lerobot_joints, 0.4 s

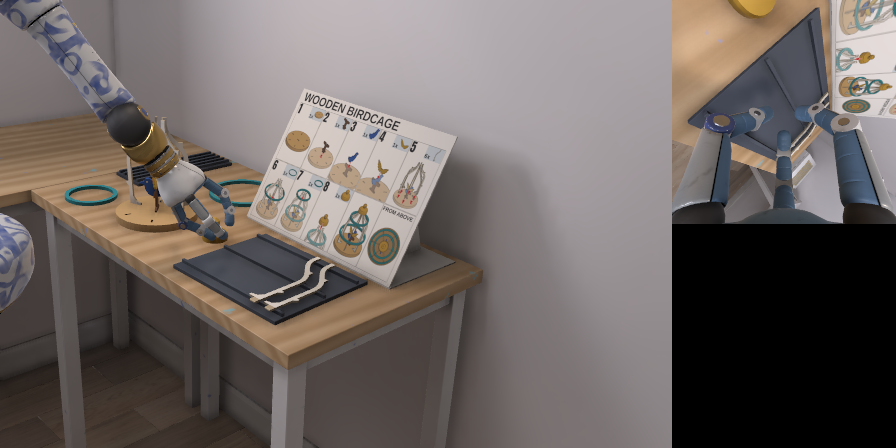R joints -51 52 -47 122 -29 -8 108, 566 -5 874, 53 -33 -78, 43 -70 58, 30, tips 0 -23 146, 20 11 146, -20 12 147. Torso joints 566. Base. Camera -170 -1206 1478, 60 70 -38, 78 -63 6
{"j1.pos": -50.9, "j2.pos": 51.6, "j3.pos": -46.9, "j4.pos": 121.9, "j5.pos": -28.9, "j6.pos": -7.8, "j7.pos": 107.6, "grip.pos": 21, "thumb_x.pos": 0.0, "thumb_y.pos": -22.7, "thumb_z.pos": 146.5, "index_x.pos": 19.7, "index_y.pos": 11.4, "index_z.pos": 146.3, "middle_x.pos": -19.8, "middle_y.pos": 11.5, "middle_z.pos": 146.6, "t1.pos": 565.9, "forward.pos": 0.0, "left.pos": 0.0, "turn_left.pos": 0.0}

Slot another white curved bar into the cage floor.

{"j1.pos": -43.0, "j2.pos": 47.9, "j3.pos": -43.6, "j4.pos": 124.3, "j5.pos": -28.3, "j6.pos": -15.1, "j7.pos": 115.8, "grip.pos": 21, "thumb_x.pos": 0.0, "thumb_y.pos": -23.3, "thumb_z.pos": 146.1, "index_x.pos": 19.7, "index_y.pos": 11.5, "index_z.pos": 146.4, "middle_x.pos": -19.9, "middle_y.pos": 11.6, "middle_z.pos": 146.6, "t1.pos": 565.4, "forward.pos": -0.2, "left.pos": 0.0, "turn_left.pos": 0.0}
